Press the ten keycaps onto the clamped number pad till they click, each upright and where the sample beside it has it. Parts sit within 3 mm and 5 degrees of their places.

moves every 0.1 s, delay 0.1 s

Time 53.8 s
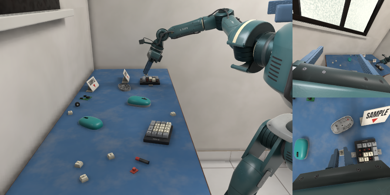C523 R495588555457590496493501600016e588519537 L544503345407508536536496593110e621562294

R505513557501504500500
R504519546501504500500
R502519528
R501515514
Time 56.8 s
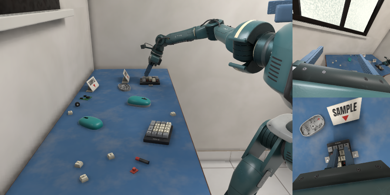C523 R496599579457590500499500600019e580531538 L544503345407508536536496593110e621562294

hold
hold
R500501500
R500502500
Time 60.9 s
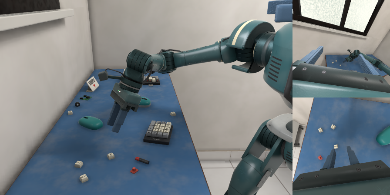C523 R470590405461590480454500589036e517558487 L544503345407508536536496593110e621562294

R497530484
R499521494499499501500
R500511499
hold
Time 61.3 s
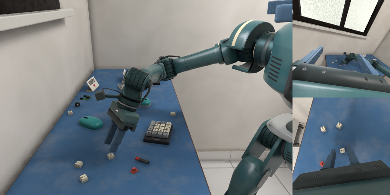C523 R469601399461590479453500588036e516563479 L544503345407508536536496593110e621562294

hold
R499503500500500500497
R498505500500500500509
R497508499
R497509499501499500500
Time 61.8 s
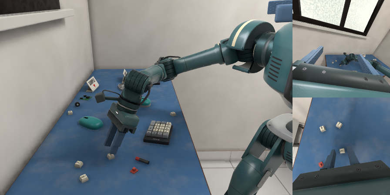C523 R468602399461590479453500588036e517564479 L544503345407508536536496593110e621562294

R498509499
R499508500500500500497
R500506501
R500504501500500500497
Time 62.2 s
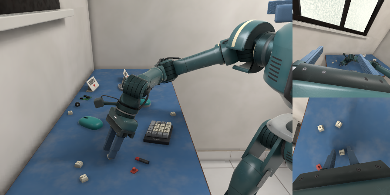C523 R467605398461590479452499588035e517565479 L544503345407508536536496593110e621562294

hold
R500500500500500500497
hold
R500500499500500500497
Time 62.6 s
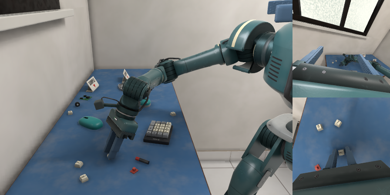C523 R467607399461590479452499588026e517565479 L544503345407508536536496593110e621562294

hold
R499500500500500500497
hold
R500500500500500500497
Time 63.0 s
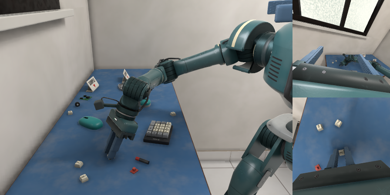C523 R467607399461590479452499588020e517565479 L544503345407508536536496593110e621562294

hold
R500500500500500500497
hold
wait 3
R500493501
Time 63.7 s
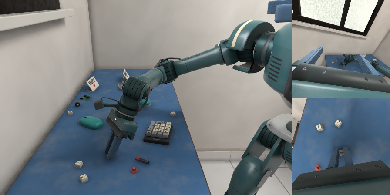C523 R467607399461590479452499588016e517565479 L544503345407508536536496593110e621562294

R501484502500501500500
R502470507500504500500
R503462515500508500500
R506462532500511500500
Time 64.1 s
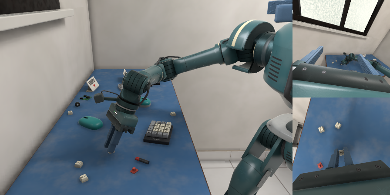C523 R468600400460590480454499589016e516563480 L544503345407508536536496593110e621562294

R509471549500514499500
R511484560500516499500
R513496564500518500500
R514501566500520500500
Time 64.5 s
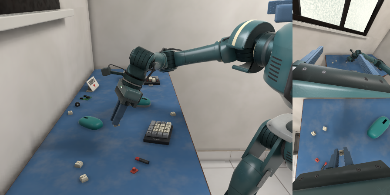C523 R471587418457590488472500596016e519557493 L544503345407508537536496593110e621562294

R513501566500521499500
R513501566501522499500
R514502567501523499500
R514501567500524500500
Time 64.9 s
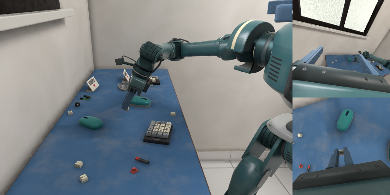C523 R476587443456590499498500600016e531549514 L544503345407508537536496593110e621562294

R514501567500525500500
R514501566500525499500
R514500566500525499500e538465520
R514499566500525500500e537471515
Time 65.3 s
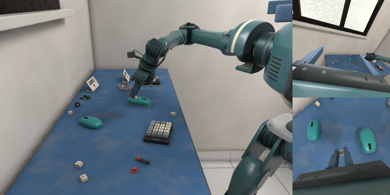C523 R482587471458589515534500594016e547532528 L544503345407508537536496593110e621562294

R515500566500525500500e536472511
R515501566501525499500
R515500566501525499500
R514499565500524500500
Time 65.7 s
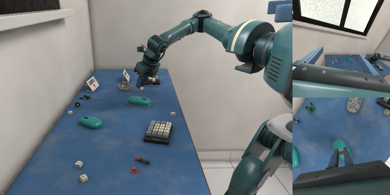C523 R489588503468590530569500572016e563520533 L545503345407508536536496593110e621562294

R515500565500523500500
R515500565500522500500
R515500565501521500500e516494501
R515500565501520500500e512498501
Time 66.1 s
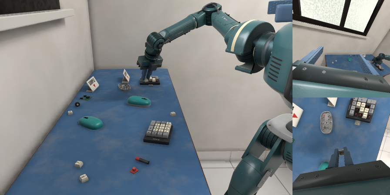C523 R496587531480590539590501544016e573513534 L544503345407508536536496593110e621562294

R515501564500519500500e508499501
R515503564500518500500e503501501
R514507562500516500500e499506502
R512513554501512500500
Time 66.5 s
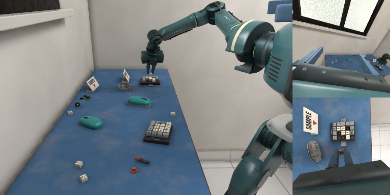C523 R502588556490590543598501520016e577512534 L544503345407508536536496593110e621562294

R510518544501509500500
R506519527501506499500
R502515512500503500500
R500509503
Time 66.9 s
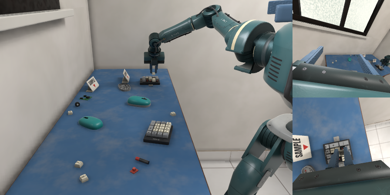C523 R507595578499590544600500502016e574516535 L544503345407508536536496593110e621562294

R500503501
hold
hold
R500502502
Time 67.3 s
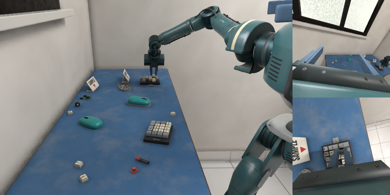C523 R507597579499590544600501501016e573517535 L544503345407508536536496593110e621562294

R500504505
R500505504
R500506501
R500505500
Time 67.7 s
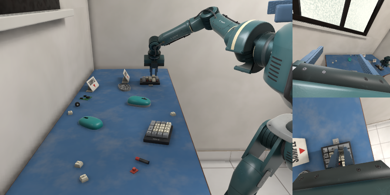C523 R507599581499590544600501501016e572518535 L544503345407508536536496593110e621562294

R500504500
R500503500
R500501500500500500506
R500500500
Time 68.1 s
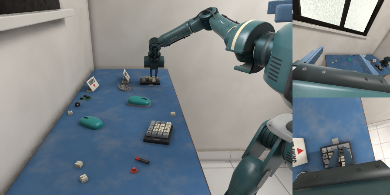C523 R507600581499590544600501501016e572518535 L544503345407508536536496593110e621562294

hold
hold
R500499500500500500508
R500496500
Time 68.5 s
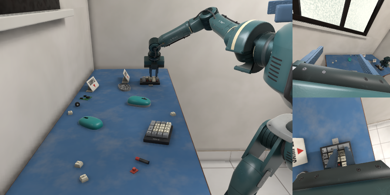C523 R507600581499590544600501501027e571518535 L544503345407508536536496593110e621562294

R500494500
R500495500
hold
hold
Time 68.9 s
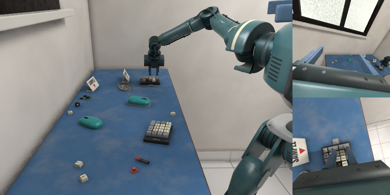C523 R507598581498590544600501501030e572518535 L544503345407508536536496593110e621562294

hold
R501501500500500500470
R501502501
R500503501
R500504500
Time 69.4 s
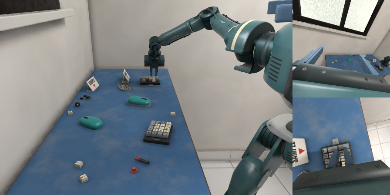C523 R507599581499590544600501501017e572518535 L544503345407508536536496593110e621562294

R500504500
R500504500
R500505500
R500504499
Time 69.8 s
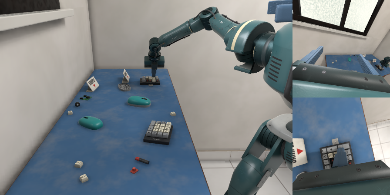C523 R507600581498590544600501501000e572518535 L544503345407508536536496593110e621562294

hold
hold
R499497498500499499536
R498488495
R495476485500498500500
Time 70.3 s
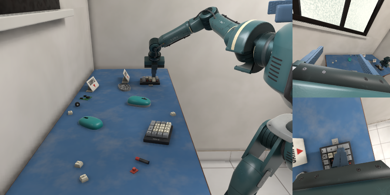C523 R507600581499590544600501502004e571518535 L544503345407508536536496593110e621562294

R491469472500496500500e511490499
R486473456500493500500e508492499
R482482445500492500500
R481491439500491500500
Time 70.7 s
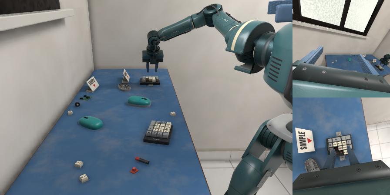C523 R503589569496590544600501508036e575514534 L545503345407508536536496593110e621562294

R480498437500490500500
R480500436500489500500
R480500437500488500500
R479500436500488500500
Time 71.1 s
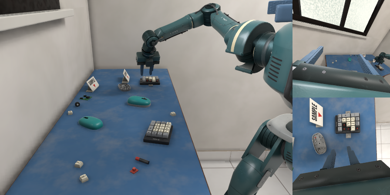C523 R495587542489589544597501522036e570514533 L544503345407508536536496593110e621562294

R479501437500487500500
R480501436500486500500
R480500436500486500500
R480500436500486500500
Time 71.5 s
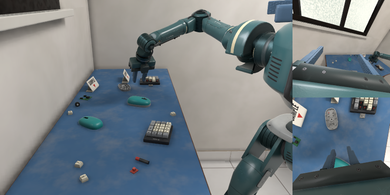C523 R486587515481589541591500541036e558522532 L544503345407508536536496593110e621562294

R479501437501486500500
R479500437501486500500
R480500436500485500500e461541469
R480500436500485501500e463533464
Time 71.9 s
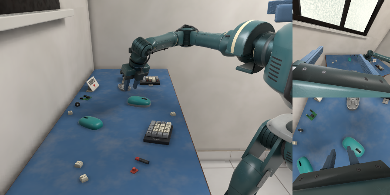C523 R477587488473589537581499559036e541539524 L544503345407508536536496593110e621562294

R480500436500486501500
R479500436500486500500
R480500436500486500500
R480500436500486501500
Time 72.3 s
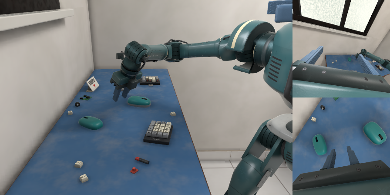C523 R469587460466589531567499575036e526552506 L544503345407508536536496593110e621562294

R480500436500486501500e477505451
R480500436500487501500e479496451
R480500436500488501500
R480500436500488501500
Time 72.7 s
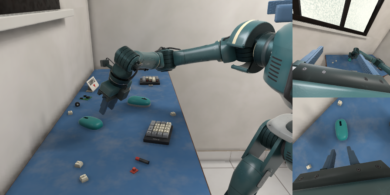C523 R460587433461589524551499586036e515555484 L544503345407508536536496593110e621562294

R480501436500489501500
R481504437499490501500
R481509440499491501500
R485522453500492501500
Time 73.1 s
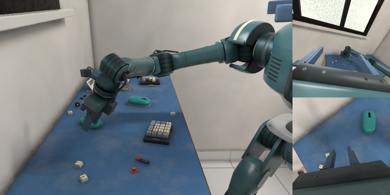C523 R452587405457588518536499593036e511553460 L544503345407508536536496593110e620562294

R489532468500494501500
R494532484499496500500
R497522494
R499512500
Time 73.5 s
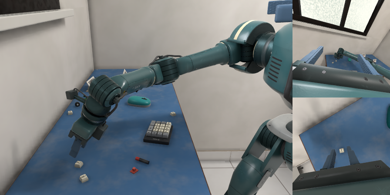C523 R447598390455588514527498596036e513555444 L544503345407508536536496593110e620562294

hold
hold
hold
hold
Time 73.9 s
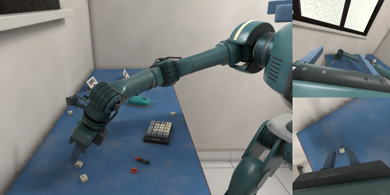C523 R447601390455588513527499596036e514556444 L544503345407508536536496593110e620562294

hold
R498502500500500500497
R497505501500499501496
R497508501
R497510502499499500497
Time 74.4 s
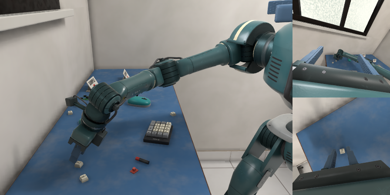C523 R446601390455588513527499596032e514557444 L544503345407508536536496593110e620562294

R498509501
R499508500500500500497
R500506500
R500504499500500500497
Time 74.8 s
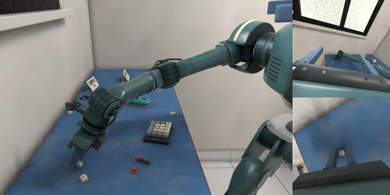C523 R445606390454588512526500597026e514558445 L544503345407508536536496593110e620562294

hold
hold
R500500500500500500497
hold
